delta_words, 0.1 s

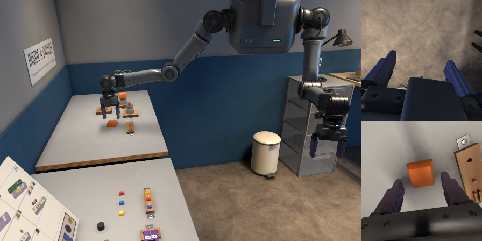R -415 585 1468, 1 100 0, 100 -1 -5, 70. L 574 554 950, 0 100 0, -100 0 6, 94. Base. Camera 643, -1 39 92, 100 2 0

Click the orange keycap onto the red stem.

R left 1 down 12 near 3 tipaway 0 L right 0 B500500500
